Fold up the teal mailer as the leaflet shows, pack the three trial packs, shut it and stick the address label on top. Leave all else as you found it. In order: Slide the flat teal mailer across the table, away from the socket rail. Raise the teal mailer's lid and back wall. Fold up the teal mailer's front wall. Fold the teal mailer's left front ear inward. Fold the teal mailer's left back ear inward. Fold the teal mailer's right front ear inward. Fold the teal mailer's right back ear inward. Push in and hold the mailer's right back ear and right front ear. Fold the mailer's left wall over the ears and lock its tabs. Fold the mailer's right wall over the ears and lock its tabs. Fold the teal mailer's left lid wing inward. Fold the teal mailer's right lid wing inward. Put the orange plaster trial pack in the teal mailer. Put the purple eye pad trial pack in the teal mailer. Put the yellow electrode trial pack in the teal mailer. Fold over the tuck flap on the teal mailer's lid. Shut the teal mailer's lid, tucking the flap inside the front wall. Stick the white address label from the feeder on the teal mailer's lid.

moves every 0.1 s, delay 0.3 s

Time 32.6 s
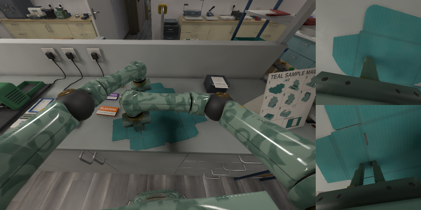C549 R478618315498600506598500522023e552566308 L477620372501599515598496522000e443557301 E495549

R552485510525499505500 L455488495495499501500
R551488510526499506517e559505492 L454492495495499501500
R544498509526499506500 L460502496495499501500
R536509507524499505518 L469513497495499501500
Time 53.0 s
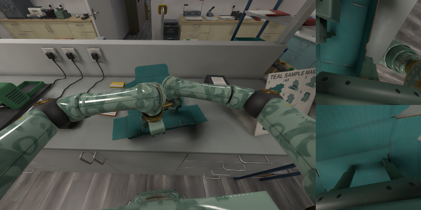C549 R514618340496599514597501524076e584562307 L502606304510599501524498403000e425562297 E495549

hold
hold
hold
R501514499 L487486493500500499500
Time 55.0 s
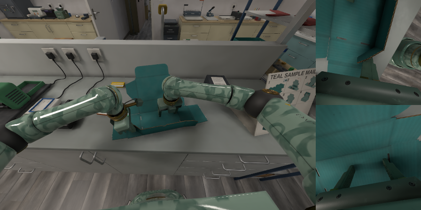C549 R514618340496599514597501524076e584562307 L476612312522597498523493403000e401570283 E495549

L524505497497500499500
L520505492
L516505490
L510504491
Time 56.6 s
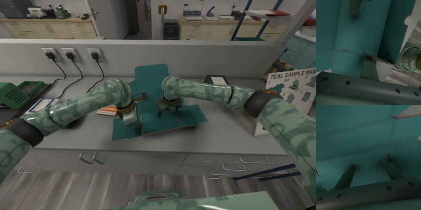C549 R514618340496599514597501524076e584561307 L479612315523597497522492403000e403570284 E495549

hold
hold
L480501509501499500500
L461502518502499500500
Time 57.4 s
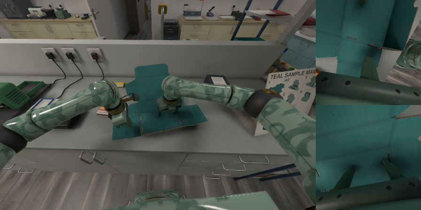C549 R514618340496599514597501524076e584561307 L467612317522597501523495403000e395569279 E495549

L487503552503500500500
L492503551504500498500
L502505541507500491500
L512507528510500484500
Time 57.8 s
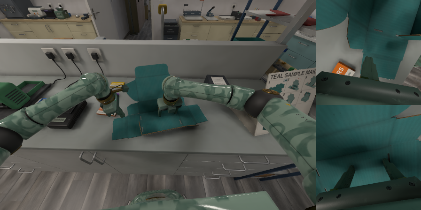C549 R514618340496599514597501524076e584561307 L455613333523597503523497403000e395569279 E495549

L519508517511500480500
L523506507509500481500e502527483
L516501488508500489500
L509495471508500498500
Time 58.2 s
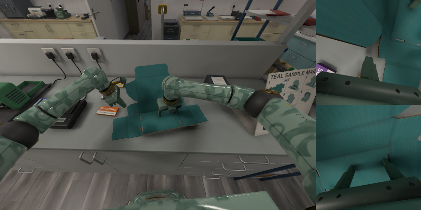C549 R514618340496599514597501524076e584561307 L455616350535593511522503403000e401572282 E495549

L512487465508499508500
L522484467507498517500
L531487478503497521500
L533492488498496522500
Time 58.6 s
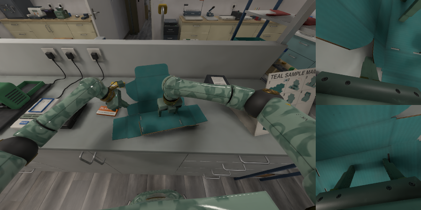C549 R514618340496599514597501524076e584561307 L461615346549584522524512404000e397580273 E495549

L531497496498496517500
L529502503500498510500
L525507510502499504500
L521510515504500502500
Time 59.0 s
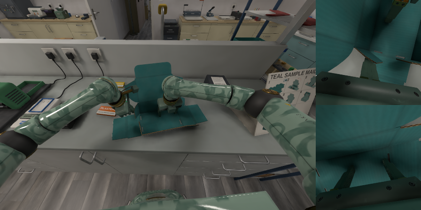C549 R514618340496599514597501524076e584562307 L472610336523593528522523405000e401575281 E495549

L515511517505500501500
L509511516505500501500
L504509511
L502505506502500500500
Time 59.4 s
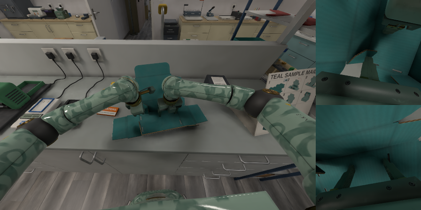C549 R514618340496599514597501524076e584561307 L482612339513594531522528406000e413574288 E495549

hold
L500499499
L494492490496500499500
L488487482493500498500
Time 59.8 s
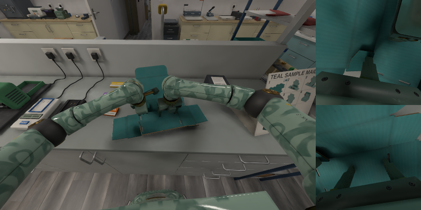C549 R514618340496599514597501524076e584561307 L485615343512593536522532408000e416576288 E495549

L479487482494501498500e478494492
L474491487495501497500e475497488
L473496495497501495500
L476499501500502493500
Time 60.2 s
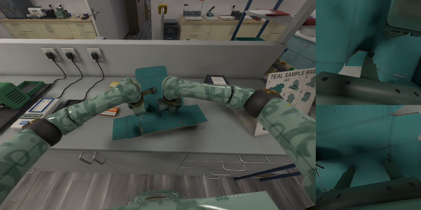C549 R514618340496599514597501524076e584561307 L482612339514594532522528407000e413574288 E495549

L485500502501501494500
hold
hold
hold
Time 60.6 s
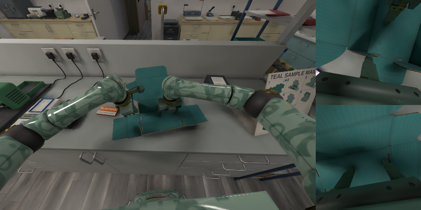C549 R514618340496599514597501524076e584562307 L472610336521593528522524405000e402575281 E495549

hold
R501507499 L499490499499501500500
R501498499 L499479498499499500500
R502485499 L500474496498493500500
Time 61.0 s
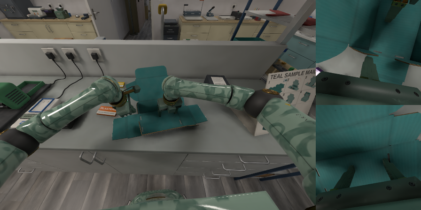C549 R514618340496599514597501524076e584562307 L470609336523593529523524406000e400575280 E495549

R502471498501500500487 L504475494497486499500
R503466497 L511480493496478498500
R504468497500498500482 L517487493494471498500
R508471494500491500500 L521494493493468498500
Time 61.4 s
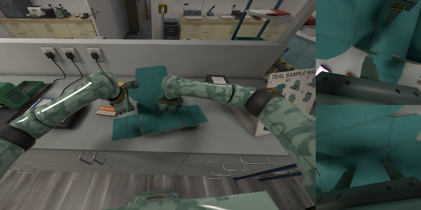C549 R514614339496599513597501524076e586557307 L470601334522593529529522407000e399568282 E495549

R514474489500483500486 L523499493494467498516e525487519
R519482484500477501500 L524504493494468497500
R522490481501474501486 L524507493494468497516
R524495480501473500500 L523510495493467497500
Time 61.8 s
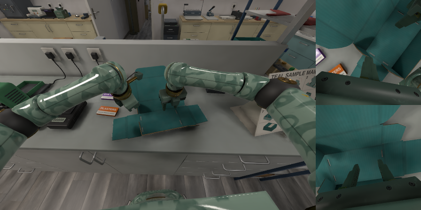C549 R516602338495599514596500529050e588551308 L477596332514595529561515422000e405562288 E495549

R525497479501473500487 L521514495493467498517
R525499478500473501500 L515519496494468498500
R525500477500472501492 L510523498494468497516e517506503
R524501477501473501500 L505525498494468497500e513511500
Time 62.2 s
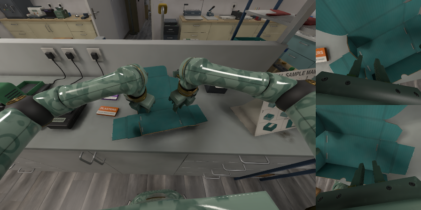C549 R525596330489599513579500562022e601550303 L487599329504597524591506459032e416557296 E495549

R523504476501473500500 L503526498495470497509
R521508475501473500500e523509475 L502524499497481498500
R518512475500473501500e520511475 L501521499499493499500
R515517476500473501500 L500516499
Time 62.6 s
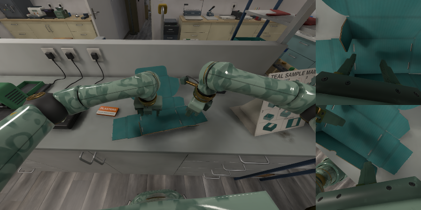C549 R536596321483598509548500588000e613553293 L492608328497599516600502506065e424558298 E495549

R512522479501473501500 L500512500
R508527486501474500500 L500509500
R505530493501477500500 L500508500
R501527498500486500500 L500508499
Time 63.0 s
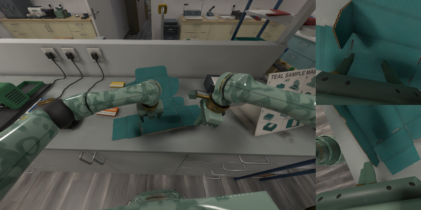C549 R544601311480598503509498600000e622557282 L492617328496599512597501523074e426563297 E495549

R500521500500495500500 L499508499
R500512501 L499509499
hold
hold
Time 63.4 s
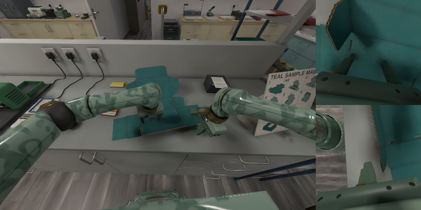C549 R546613308479598498478497598000e624562278 L492620329497599513597500523074e426565296 E495549

hold
hold
hold
R500500502
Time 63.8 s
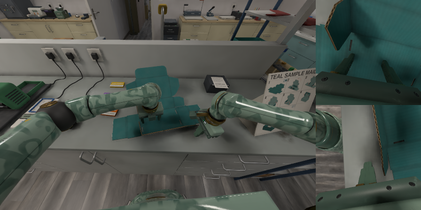C549 R546616308479598498478497597000e624564278 L492620329497599513597500523074e426565296 E495549

hold
hold
hold
R501496517499499500500 L500511499
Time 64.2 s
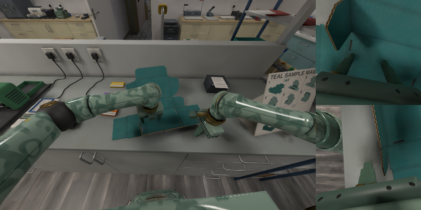C549 R546616308479598498478497597000e624564278 L492620329497599513597500523074e426565296 E495549

R500491533497499500500 L500512499
R491487539496500499500
R481485536495500499500
R472489527495500499500
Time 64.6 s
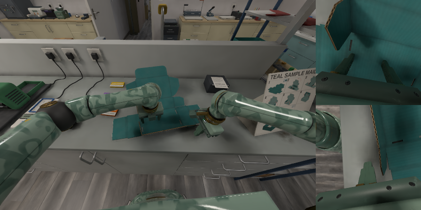C549 R547615313479598497477498597000e621563281 L492620329496599513597500523074e426565297 E495549

R467495518496500499500
R467501509496500499500
R472505502496500499500
R476507494496501499500
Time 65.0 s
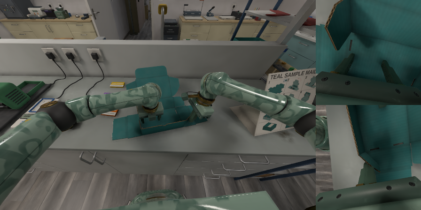C549 R539610325480598490477505597000e612563291 L492620329496599513597501523074e426565297 E495549

R480506488496501499500
R486506484
R491506483
R495505487
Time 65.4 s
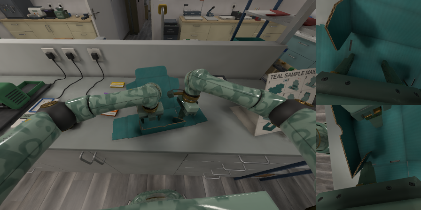C549 R527611325483597484477512597000e601564299 L492620329496599513597501523074e426565297 E495549

R498503493
hold
R501500503
R506496514
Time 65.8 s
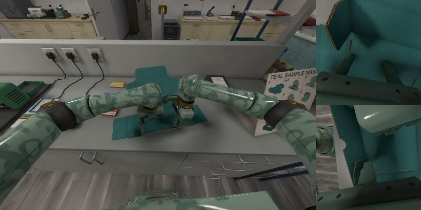C549 R523613319483597483478513597000e599566300 L492620329496599513597501523074e426565297 E495549

R513492525501500501500
R521492522503500501500
R526493514505500501500
R527495505505500501500
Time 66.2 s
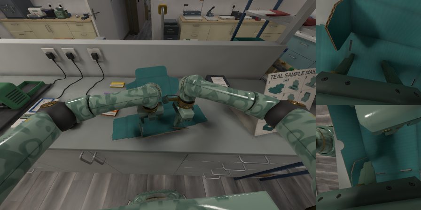C549 R524613320483597482477513596000e599565300 L492620329496599513597500523074e427565297 E495549

R524496500504500501500
R514498499e512502490
R505500500
hold
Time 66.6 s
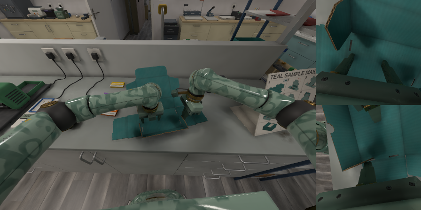C549 R533610327481597488477507597000e606562296 L492620329496599513597500523074e426565297 E495549

hold
hold
hold
R500501501
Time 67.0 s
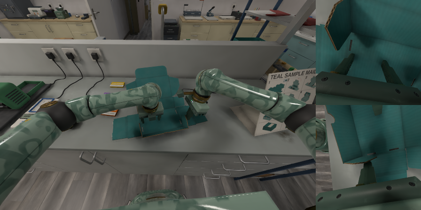C549 R537609326481598490477505597000e610563293 L492620329496599513597500523074e427565297 E495549

hold
R500501501
R500501501
hold
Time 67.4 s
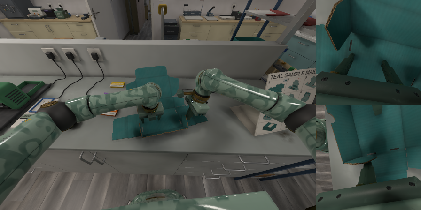C549 R537609326481598490477506597000e610563293 L492620329496599513597501523074e426565297 E495549

hold
R514503517501500500500
R527505534502500501500
R527505545
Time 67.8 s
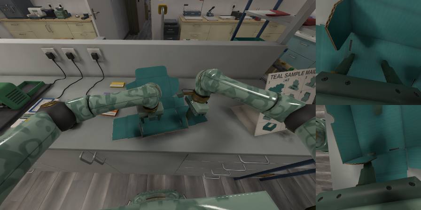C549 R537609326481598490477506597000e609563293 L492620329496599513597501523074e426565297 E495549

R518505549501500502500
R506505552502500502500
R498505553503500501500
R491503554503500501500
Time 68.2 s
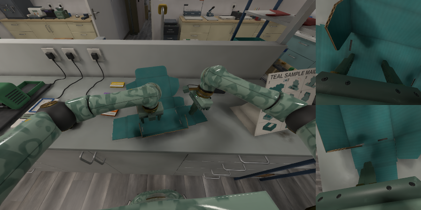C549 R545611338480598491477504597000e609563293 L492620329496599513597501523074e426565297 E495549

R487503550503500503500
R482505536503500510500
R478506521503500519500
R476508507501500522500
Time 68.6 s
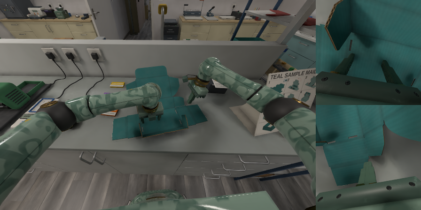C549 R544613362476597493477501597000e591563304 L492620329496599513597501523074e426565297 E495549

R477508497500500521500
R490504485502500513500
R506498475506500504500
R506490466511500495500
